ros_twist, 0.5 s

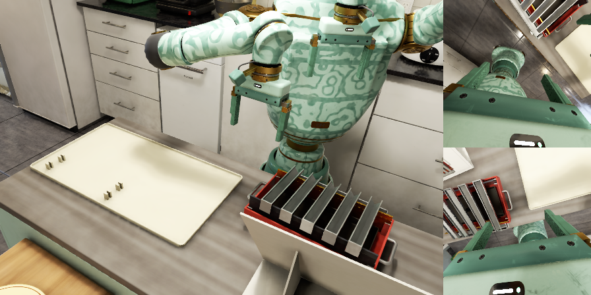R 444 -246 203, 9 -4 -99, -56 -83 -1, 110. L 344 -59 308, 0 0 -100, 0 -100 0, 110. Base. Camera 1143 -341 617, -83 2 -56, -1 100 4

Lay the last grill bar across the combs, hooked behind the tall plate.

right_twist: {linear: {x: -0.067, y: -0.066, z: 0.021}, angular: {x: 0.00, y: 0.00, z: 0.00}}
right_gripper: {position: 0.110}
left_twist: {linear: {x: 0.000, y: 0.000, z: 0.000}, angular: {x: 0.00, y: 0.00, z: 0.00}}
left_gripper: {position: 0.110}
cmd_vel: {linear: {x: 0.000, y: 0.000}, angular: {z: 0.000}}
